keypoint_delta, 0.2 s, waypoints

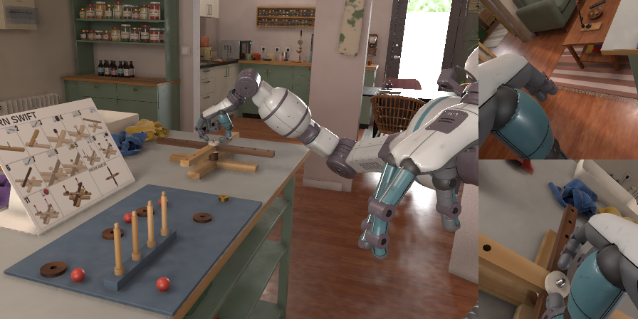R -80 387 1533, 0 100 7, -91 -3 41, 23, tips 26 28 134, 29 88 136, 9 56 79. L 235 241 515, 0 100 0, 90 0 44, 119, tips 21 14 152, 30 -130 154, 6 -130 154. Base. Camera 1331, 1 28 96, 100 -3 0

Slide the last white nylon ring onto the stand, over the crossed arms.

R507485456505499500494499498t500498500i498504499m500500507 L500500499 B500500500
